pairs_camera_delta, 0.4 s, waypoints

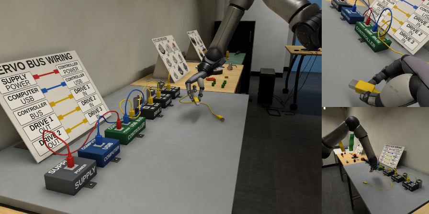R 134 -32 1056, 6 99 -14, -99 4 -15, 4, tips 13 27 104, 13 50 105, 5 38 53, -8 36 47. Base. Camera 1209, 0 -95 -31

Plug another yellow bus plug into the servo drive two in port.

position x=-63 y=-40 z=-3 rotation rx=+26.1 ry=+9.2 rz=+4.0 grip=-4 thumb thumb_x=+2 thumb_y=+18 thumb_z=-7 index index_x=+3 index_y=-17 index_z=-7 middle middle_x=+0 middle_y=+0 middle_z=+1 ring ring_x=+0 ring_y=-2 ring_z=+2 | base forward=+0 left=+0 turn_left=+0.0
